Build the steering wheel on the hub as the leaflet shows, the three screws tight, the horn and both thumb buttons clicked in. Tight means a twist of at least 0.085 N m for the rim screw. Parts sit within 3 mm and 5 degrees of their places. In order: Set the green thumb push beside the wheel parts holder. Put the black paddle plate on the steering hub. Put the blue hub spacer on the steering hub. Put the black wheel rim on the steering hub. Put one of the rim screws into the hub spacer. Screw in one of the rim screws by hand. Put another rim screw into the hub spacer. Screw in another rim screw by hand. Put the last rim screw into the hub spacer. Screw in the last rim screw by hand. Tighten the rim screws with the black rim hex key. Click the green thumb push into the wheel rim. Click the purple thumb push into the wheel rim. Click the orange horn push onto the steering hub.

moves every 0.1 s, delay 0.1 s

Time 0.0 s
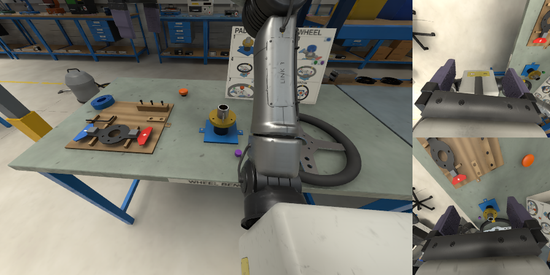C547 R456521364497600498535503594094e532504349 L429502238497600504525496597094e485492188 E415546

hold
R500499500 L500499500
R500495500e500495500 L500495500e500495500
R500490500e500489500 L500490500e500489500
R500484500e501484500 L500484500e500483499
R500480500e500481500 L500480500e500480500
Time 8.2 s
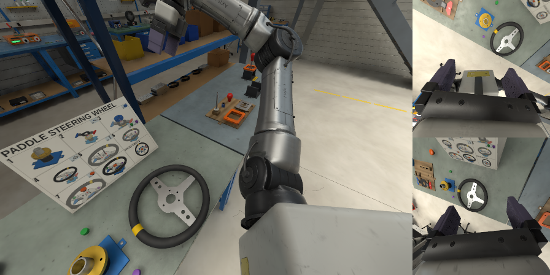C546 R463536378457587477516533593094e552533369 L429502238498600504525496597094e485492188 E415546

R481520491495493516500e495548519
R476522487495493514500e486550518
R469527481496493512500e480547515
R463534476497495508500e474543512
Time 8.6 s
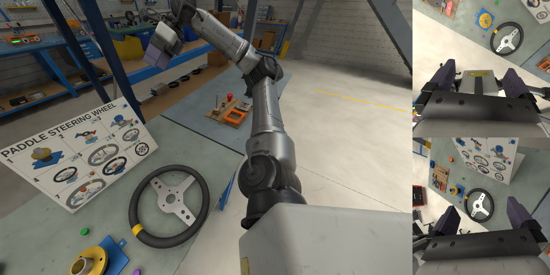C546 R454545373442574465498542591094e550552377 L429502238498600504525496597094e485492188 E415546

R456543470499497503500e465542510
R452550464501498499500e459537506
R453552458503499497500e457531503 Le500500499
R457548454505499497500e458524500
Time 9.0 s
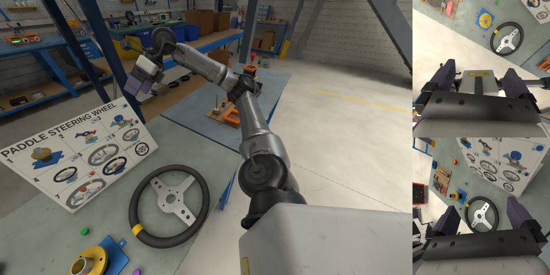C546 R436564360442572462493542590094e536570381 L429502238497600504525497597094e485492188 E415546

R461542449507499498500e457517497 Le500499498
R465539446507498498500e457511495
R469532443508496500500e458506493
R474526442509495502500e459502491
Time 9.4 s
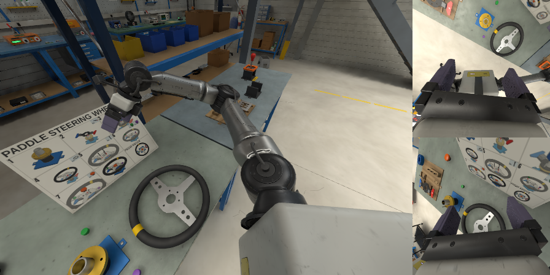C547 R420581338445577468491533594094e518578380 L429502238498600504525496597094e484492187 E415546

R479521443509495503500e462500490
R483517444508494504500e464498489
R487514447508494505500e465495487
R491512450508494506500e468491487
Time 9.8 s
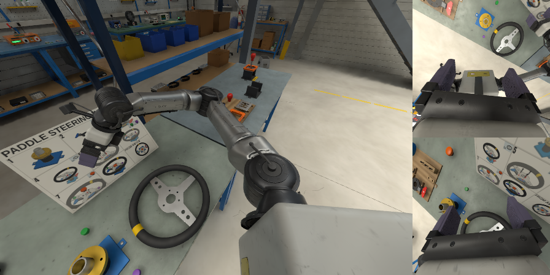C547 R411590314443578473482521596094e501578375 L429502238497600504525497597094e484492188 E415546

R495509455507494506500e473490488
R498508460506494506500e477490487
R499507464506494505500e479491489
R500505469505494504500e482491490
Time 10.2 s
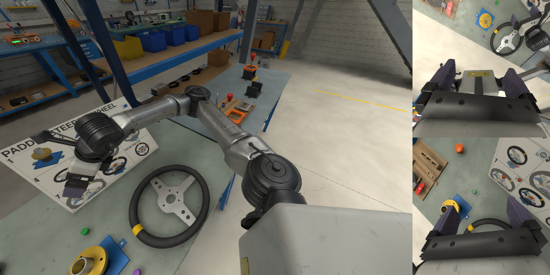C546 R409594295439575476473509596094e489574370 L429502238497600504525496597094e484492188 E415546

R501504475504495504500e485491490
R502504480503496503500e490492494
R502503485502497502500e492495495
R501501490502498502500e494497496
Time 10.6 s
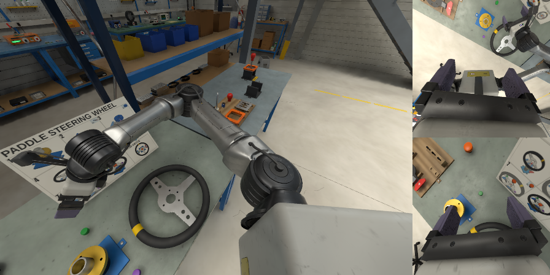C547 R410596285437574476466502594094e482571366 L429502238498600504525496597094e484492188 E415546

R501501495e497499498
Re499498499
hold
hold
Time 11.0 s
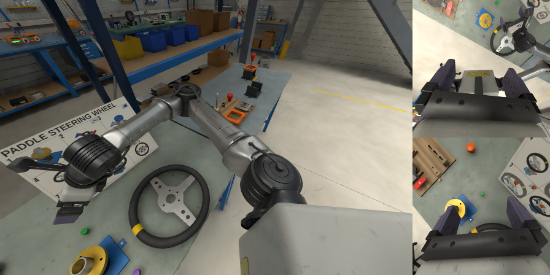C547 R410596283436573476465500594094e481570365 L429502238498600504525496597094e484492188 E415546

hold
R494510497500500500460
R487522494500500500460
R480532491500500500460
R477537490
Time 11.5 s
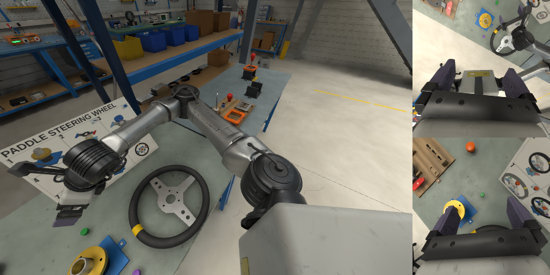C546 R408600282436573476465500594094e479572363 L429502238498600504525496597094e484492187 E415546

R476541489500500500460
R475542488500500500460e481519483
R475540488500500500468e482517483
R477538489e484518483
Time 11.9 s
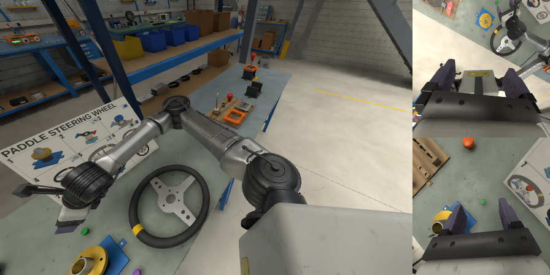C546 R398617278436574476465500594061e471580357 L429502238497600504525496597094e484492187 E415546

R483534492e489518487
R489528495e494515492
R494523498e497512495
R498519500
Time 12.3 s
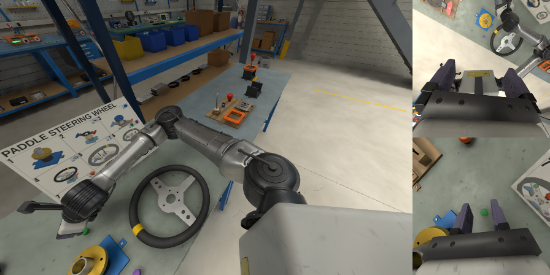C547 R390631274436573476465500594038e466587351 L429502238497600504525496597094e484492188 E415546

R500511500
hold
R500500500
hold
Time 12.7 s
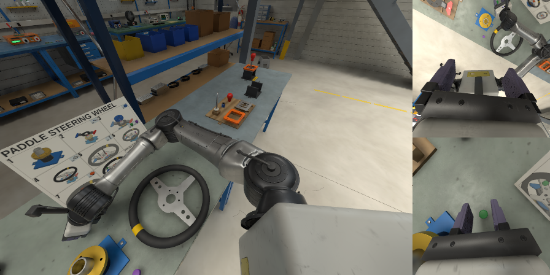C547 R390636274436573476465500594038e466590351 L429502238498600504525496597094e484492188 E415546

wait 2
R500511499
R499521498
R500523498499500500500
R500515500
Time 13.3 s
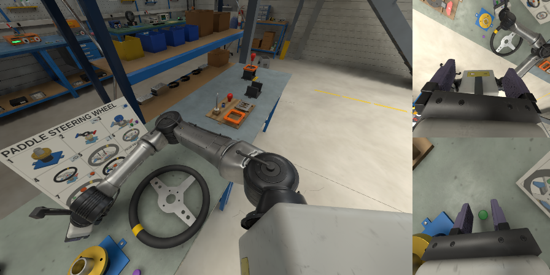C546 R389640273436573476465500594038e466592350 L429502238497600504525496597094e484492187 E415546

R500508501
hold
hold
R500499500500500500462
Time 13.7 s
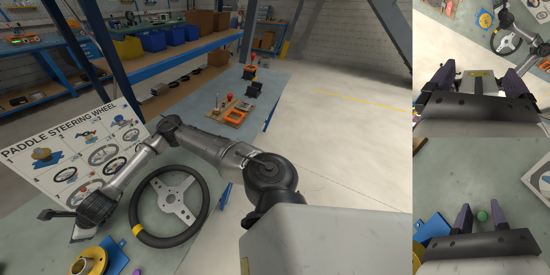C547 R389645273436573476465501594038e466595349 L429502238497600504525496597094e484492188 E415546

hold
hold
R500500500
hold
hold
